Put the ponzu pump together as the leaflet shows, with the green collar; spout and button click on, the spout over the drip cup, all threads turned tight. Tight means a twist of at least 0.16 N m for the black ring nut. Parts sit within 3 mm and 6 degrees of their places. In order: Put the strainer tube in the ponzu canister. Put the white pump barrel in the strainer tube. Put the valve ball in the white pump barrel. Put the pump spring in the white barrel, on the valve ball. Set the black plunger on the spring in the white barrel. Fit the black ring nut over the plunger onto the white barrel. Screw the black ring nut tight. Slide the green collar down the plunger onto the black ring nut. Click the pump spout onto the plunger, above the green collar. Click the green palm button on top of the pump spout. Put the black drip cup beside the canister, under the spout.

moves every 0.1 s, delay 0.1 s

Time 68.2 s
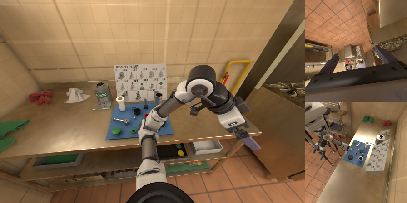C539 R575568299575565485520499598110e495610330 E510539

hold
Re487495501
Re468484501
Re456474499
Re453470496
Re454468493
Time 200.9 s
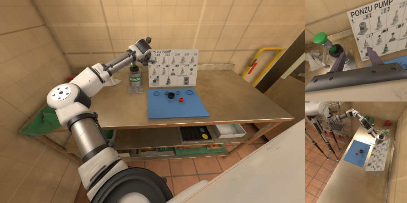C544 R493575424504560580600499495065e434558310 E476544

R540531468501506500500e497510500
R540531468501505500500e500512503
R541531469500505500500e503512506
R541530469500506500500
R541530468501506500500
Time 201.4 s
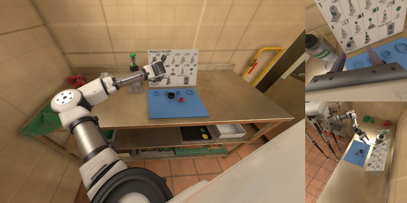C544 R515592407512559580599500485065e433563310 E476544

R539532470501505499500
R532538480501505499500
R525542492500506500500
R515538501500504500500
R507528506500502500500
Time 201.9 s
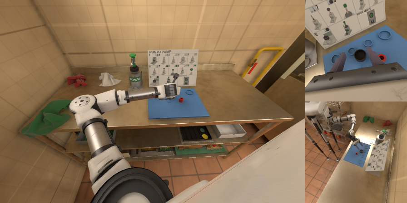C544 R534611395521557579597500475065e438575316 E476544

R502515505
hold
hold
hold
hold
R499508503
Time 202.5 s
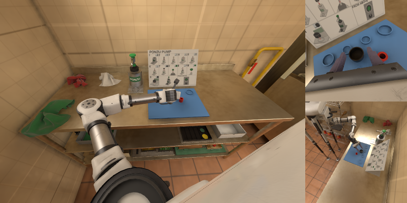C544 R536619397522557579596500473065e439580317 E476544

R498516505
R499518505
R500514504
R501508501
hold
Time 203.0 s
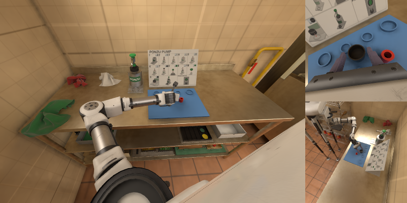C544 R536626399522557579596500473065e440584317 E476544

hold
hold
R500500501500500500483
hold
R500500500
hold
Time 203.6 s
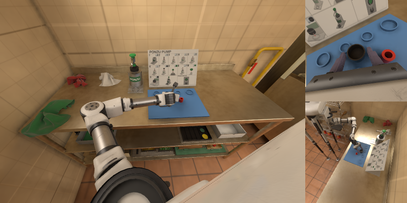C544 R536626399522557579596500473065e440584318 E476544

hold
hold
R500494500
R500483500500500500496
R489478504500498500500
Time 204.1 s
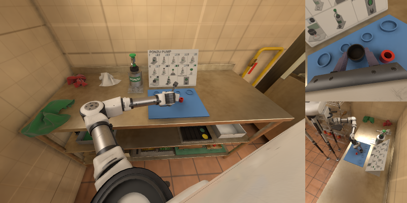C544 R536625399522557579596500473051e440584318 E476544

R472483509500494500500
R458490514500492500500
R450496517500491500500
R447500518500491500500
R446501518500491500500
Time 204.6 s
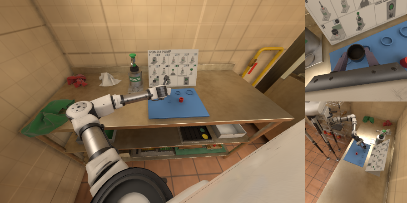C544 R516618405512557581599499485051e433579312 E476544

R446501518500491500500
R446500518501491500500
R446500518501491501500
R447501518500491500500e490496489
R447501517500491500500
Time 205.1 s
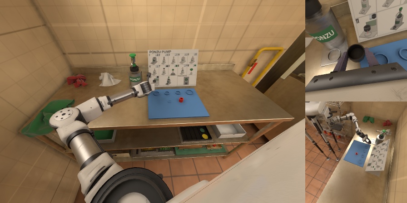C544 R490618414500557582600500500051e425579303 E476544

R447500517500492500500
R457503514500493500500
R473510509500495500500
R487511504
R496506501
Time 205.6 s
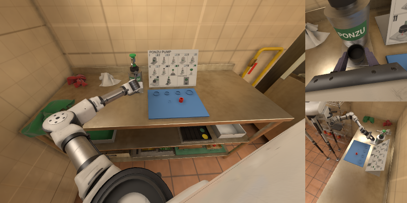C544 R465621422488557581599499514051e422579300 E476544

hold
hold
hold
R500506501
R499511502
R499512501
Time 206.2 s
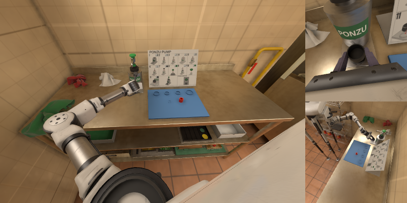C544 R464623422488557581599500515051e421581300 E476544

R500510500
hold
hold
R500501500499500500515
hold
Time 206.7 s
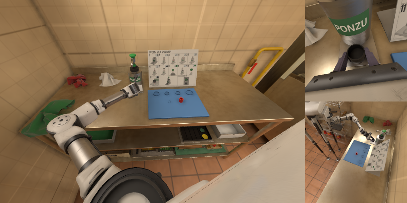C544 R464627423488557581599500514051e422583300 E476544

R500501500500500500500
hold
hold
hold
R500499499
R501496490
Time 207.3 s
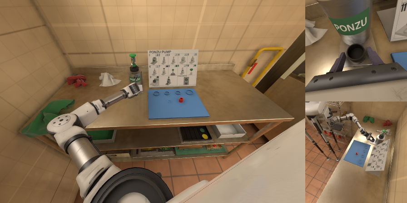C544 R464627422488557581599500514066e422583300 E476544

R503490479
R505481469
R505475463
R505472461
R505473462
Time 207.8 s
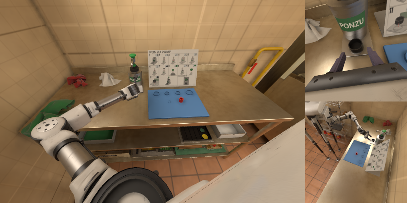C544 R466620410488557581599500514066e416579292 E476544

R505479469
R504485478
R502492489
R500498497
hold
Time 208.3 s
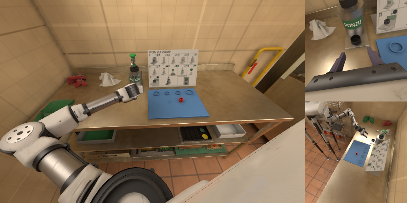C544 R468610395488557581599500514066e412573283 E476544

hold
hold
hold
hold
hold
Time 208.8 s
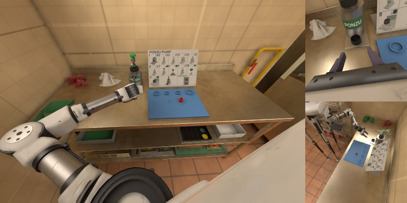C544 R468610395488557581599500514066e412573283 E476544

hold
hold
hold
hold
hold
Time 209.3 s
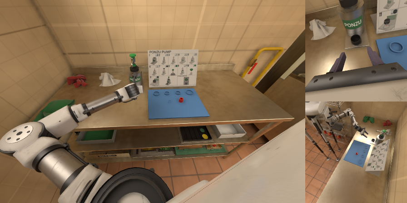C544 R468610395488557581599500514066e412573283 E476544

done
